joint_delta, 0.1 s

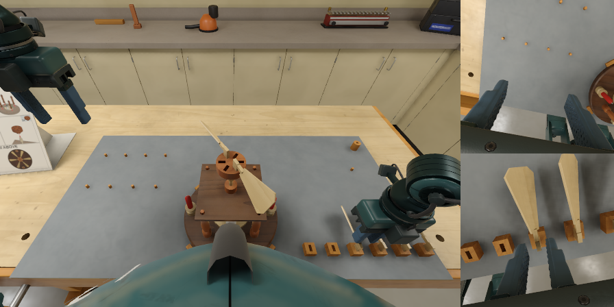R joints 82 84 -103 139 -105 78 -123, 270 -301 77, -3 0 -100, 0 -100 0, 22. L joints 102 65 -82 104 -80 108 -139, 425 328 290, 0 0 -100, -1 -100 0, 70. Torso joints 475. Base. Head 0 47. Camera 109 0 522, 68 0 -73, 0 -100 0

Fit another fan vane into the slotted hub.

R493497496497491492503500
